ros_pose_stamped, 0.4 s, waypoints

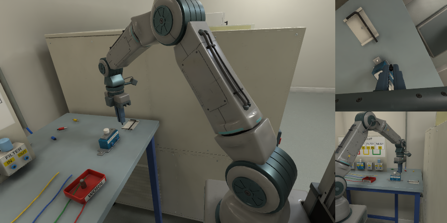R 527 -294 100, 0 0 -100, -87 50 0, 8. Base. Camera 184 312 453, 20 -87 -44, -98 -20 -5
pose: {position: {x: 0.5265, y: -0.2944, z: 0.1001}, orientation: {x: 0.500, y: -0.866, z: 0.000, w: 0.003}}
gripper: {position: 0.0079}
base: {forward: 0.0000, left: 0.0000, turn_left: 0.000}

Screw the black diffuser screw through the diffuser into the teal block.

pose: {position: {x: 0.5656, y: -0.2830, z: 0.1032}, orientation: {x: 0.763, y: -0.647, z: 0.001, w: 0.002}}
gripper: {position: 0.0000}
base: {forward: -0.0001, left: 0.0000, turn_left: 0.000}
